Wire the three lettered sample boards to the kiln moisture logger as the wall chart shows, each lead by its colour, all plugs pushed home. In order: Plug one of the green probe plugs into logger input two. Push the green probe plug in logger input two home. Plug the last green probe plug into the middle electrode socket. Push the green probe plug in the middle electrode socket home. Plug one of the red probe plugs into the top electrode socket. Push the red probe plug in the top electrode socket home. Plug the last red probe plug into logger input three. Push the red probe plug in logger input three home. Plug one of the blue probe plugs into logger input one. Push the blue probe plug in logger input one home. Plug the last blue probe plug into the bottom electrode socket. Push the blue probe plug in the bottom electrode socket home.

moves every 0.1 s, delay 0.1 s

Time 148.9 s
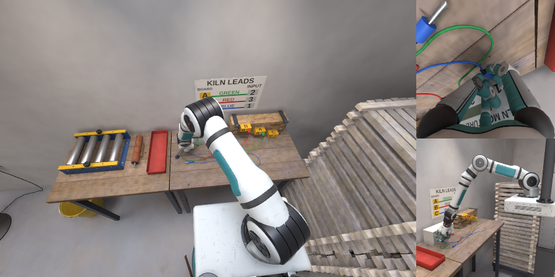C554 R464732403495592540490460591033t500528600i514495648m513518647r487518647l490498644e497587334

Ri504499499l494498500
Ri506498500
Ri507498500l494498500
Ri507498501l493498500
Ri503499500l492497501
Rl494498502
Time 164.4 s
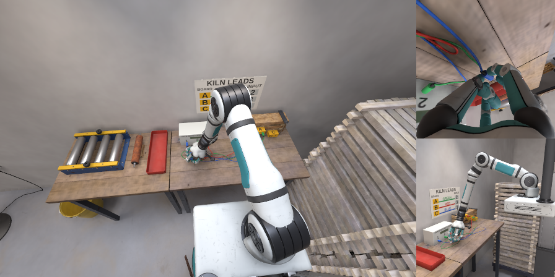C554 R474728378456590496411456492044t500528600i513499645m518525647r482525647l488500644e516579340

hold
hold
R510495497500503500500
R520490494499505500500
R530485492498508500500
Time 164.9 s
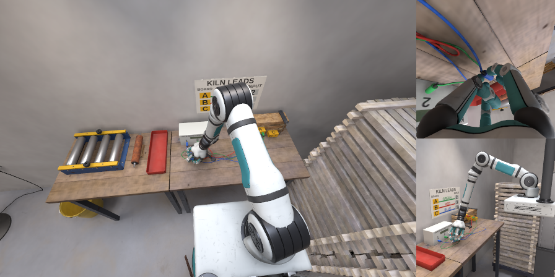C554 R477727377456590497410456494044t500528600i513499645m518525647r482525647l488499644e517578340

R538484490497511500500
R546486491497515500500
R551489493497517500500
R553492496497518500500
R552496499498519500500
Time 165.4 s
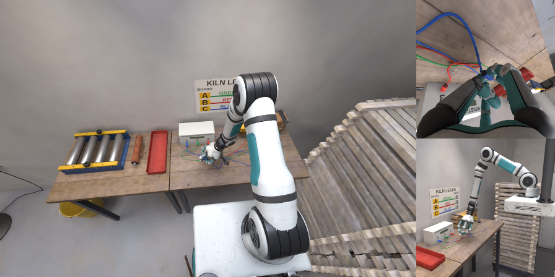C554 R500720374456590504412456520044t500528600i513499645m518525647r482525647l488499644e531568338

R551500500498519500500
R551501502498518499500
R551501502498518499500
R551500502499519499500
R551501502499519499500
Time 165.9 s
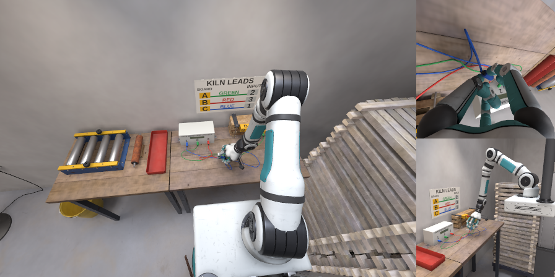C554 R527720375459590515425458550044t500528600i513499645m518525647r482525647l488499644e549566337

R551501502498519499500
R552501502498519499500
R553501503499519499500
R554501503499518499500
R554500503498518499500
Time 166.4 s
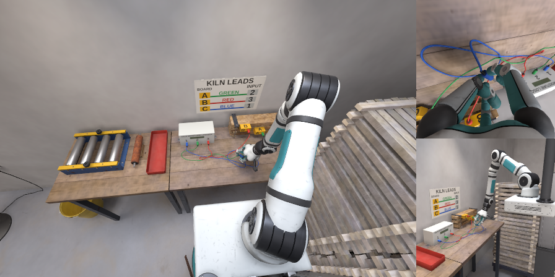C554 R556721378468591526447460575044t500528600i513499645m518525647r482525647l488499644e565566334

R554500503498518499500
R554501503499517499500
R554501503499516499500
R554501503498516499500
R554501504498515498500
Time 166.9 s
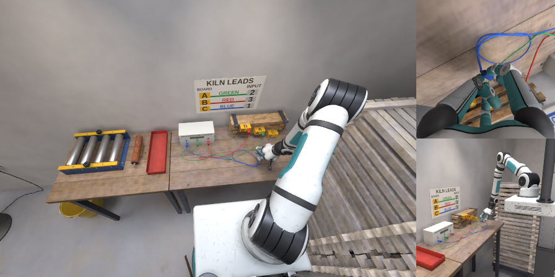C554 R586722380478592532474463589043t500528600i513499645m518525647r482525647l488499644e580568329

R552501507499513497500
R548505516501511497500
R542509526502509496500
R531512537502505496500
R521513543502502495500
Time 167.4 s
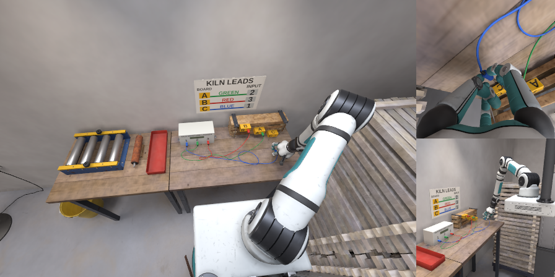C554 R612726390489593536491463593044t500528600i513499645m518525647r482525647l488499644e590576328

R513513542503501495500
R508511537503500496500
R505508528
R503505520502500498500
R502502510
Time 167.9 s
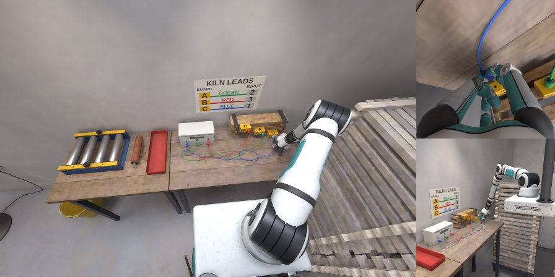C554 R618732409495592539490461592044t500528600i513499645m518525647r482525647l488499644e589590335

R500500503
hold
hold
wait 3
R498498499
hold
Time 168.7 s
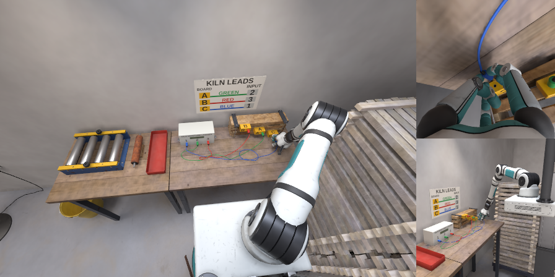C554 R619733411496592540490460591043t500528600i513499645m518525647r482525647l488499644e589593336

hold
hold
Rm495493500r505493500
hold
hold
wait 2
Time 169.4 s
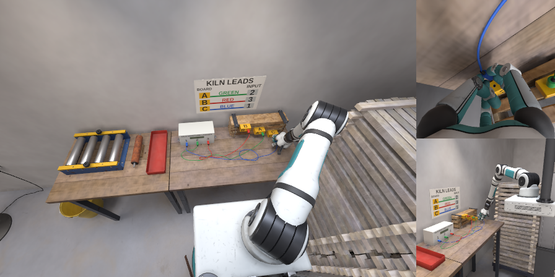C554 R618733411496592540490460591034t500528600i513499645m514519647r487519647l488499644e589592336

hold
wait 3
R502498501501499500500
R506497504
R507497506
R506497506
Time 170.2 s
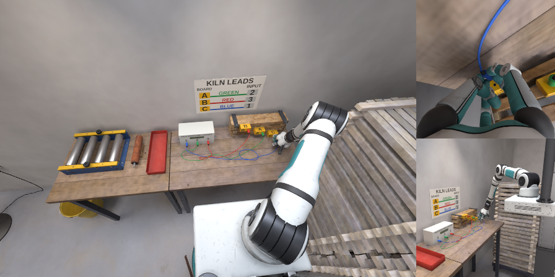C554 R620732412496591540489459591032t500528600i513499645m513518647r487518647l488499644e589593336

R503498507
R500498509
R498498510
R498497510
R498497509
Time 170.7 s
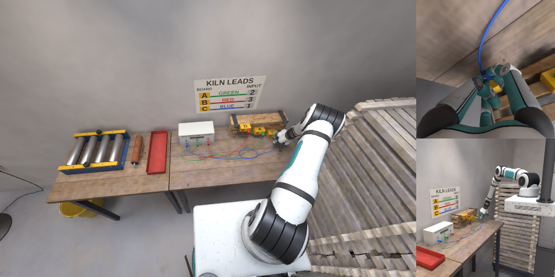C554 R621732417495591540489460591032t500528600i513499645m513518647r487518647l488499644e589596337

R498497508
R499497507
R499498504501499500500
hold
hold
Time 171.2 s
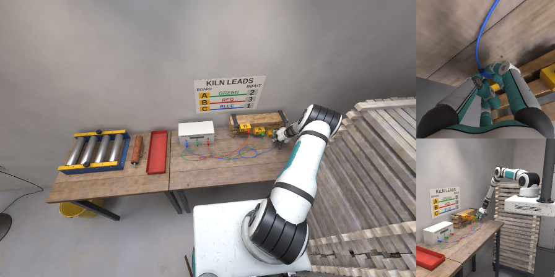C554 R621731421495591540489460591032t500528600i513494645m513518647r487518647l488494645e588597338

hold
hold
hold
hold
Ri506498500l494498500
hold
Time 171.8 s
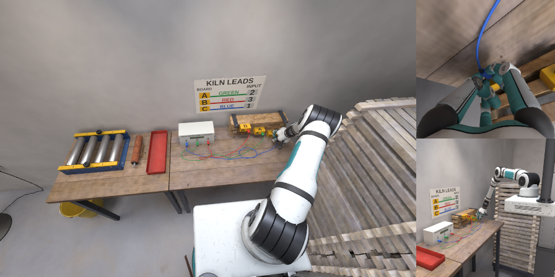C554 R621731421495591540489459591032t500528600i513495645m513518647r487518647l488495645e588598338

Ri507498500l494498500
Ri507498500l493498500
Ri505499501l494499501
Ri502500502l497500502
hold
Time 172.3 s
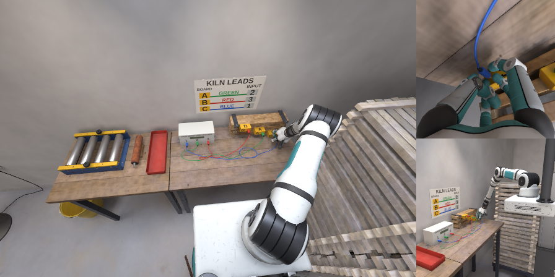C554 R621731421495591541488459591032t500528600i522492645m513518647r487518647l478492645e588597338

hold
hold
R499500495504500501500
R499500491507501501500
R500500489508501501500
R500501490509501501500
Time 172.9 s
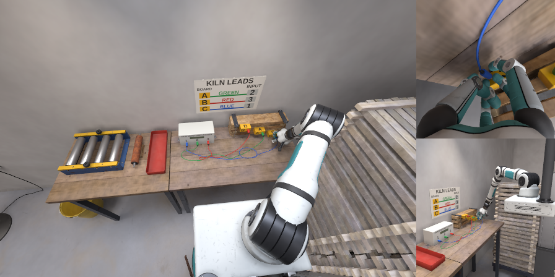C554 R621731419494588547490453588032t500528600i522493647m513518647r487518647l478493646e589596337

R500502489509500501500
R501501490508500501500
R501499494505501500500
hold
hold
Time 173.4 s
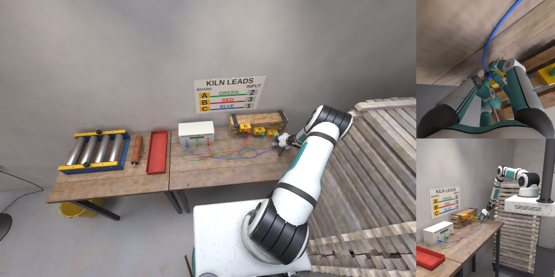C554 R621732415494582557491442581032t500528600i522493647m513518647r487518647l478493646e593595334

hold
Ri493502500l506503500
hold
Rl506502500
Ri494502500l507502500
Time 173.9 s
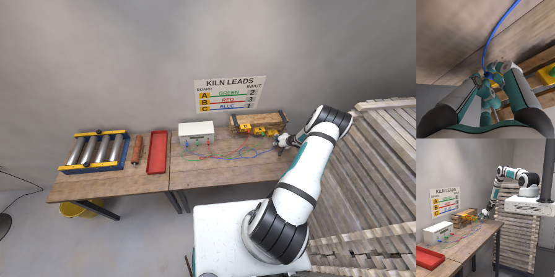C554 R621732415494582557491443581032t500528600i517494647m513518647r487518647l483495647e593595334

Ri494502500l507502500
Ri494502499l507502499
Ri495502499l505502500
Rl504501500
Rl506502499
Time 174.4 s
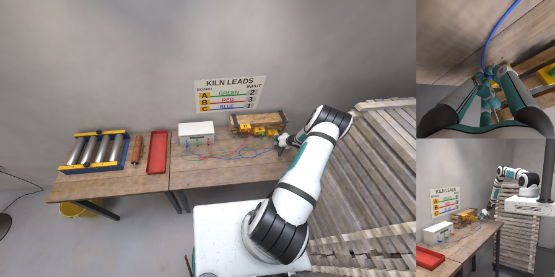C554 R621732415494582557491443581032t500528600i511496647m513518647r487518647l490497647e593595334

Rl508502498
Rl509502496
Rl509502495
Rl506501496
R498499502l503500497
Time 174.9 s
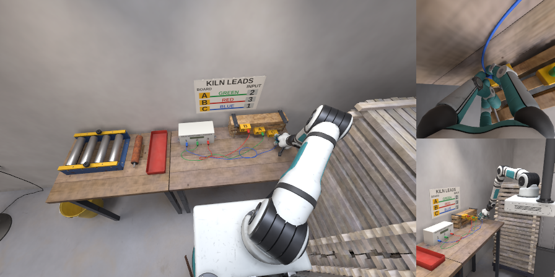C554 R621732415494582557491443581032t500528600i512497648m513518647r487518647l493498648e593595334

R498499505l501499498
R498498507l500500498
R498498507i495502498l501503498
R498498507i492503497l503506497
R499497508i492506497l505509497
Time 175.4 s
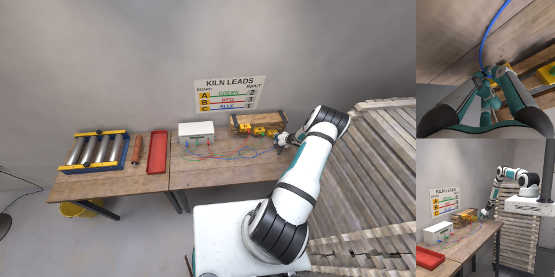C554 R621732418494582557491443582032t500528600i510495647m513518647r487518647l490494647e592596335

R498498508i492508496l506511497
R498499510i492510495l504512498
R498499512i491513493l504513498
R498500513
Ri500499499l505500497
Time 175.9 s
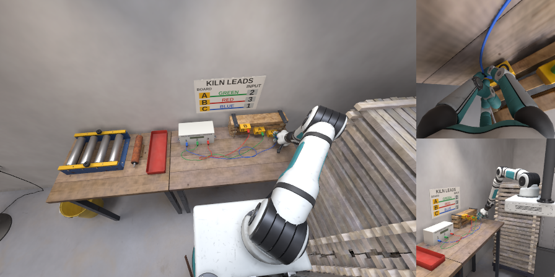C554 R620732421494582557491443582032t500528600i508499647m513518647r487518647l489498649e591597337

Ri501497499l504499497
Ri502496500l504499497
Ri500501498l506504496
Ri498505498l508508494
R498501498i495510497l510513493
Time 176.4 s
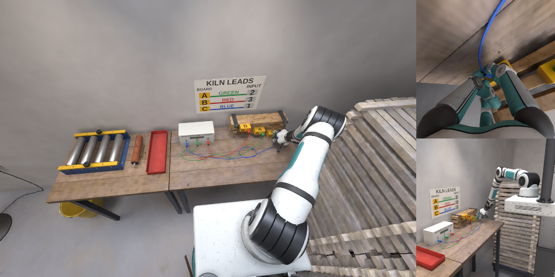C554 R621731422494582557491443582032t500528600i510493647m513518647r487518647l490492647e591598337

R499500493
R499499494
hold
Ri496494500l504495500
Ri495491500l505491499
